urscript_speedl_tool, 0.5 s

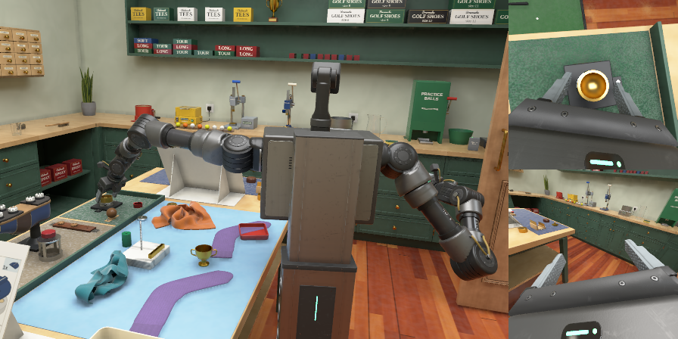R 661 446 1547, -30 7 95, 88 -38 30, 110. L -643 607 1678, -45 84 31, 57 0 82, 76. Base. Camera 654, 1 26 97, 100 -4 0

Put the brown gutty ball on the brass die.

speedl(in_tool([0.000, 0.000, 0.000, 0.00, 0.00, 0.00]), a=5) # right
rq_move(0) # right
speedl(in_tool([0.032, -0.004, -0.099, 0.01, -0.01, -0.02]), a=5) # left
rq_move(78) # left
set_base([0.000, 0.000, 0.000])
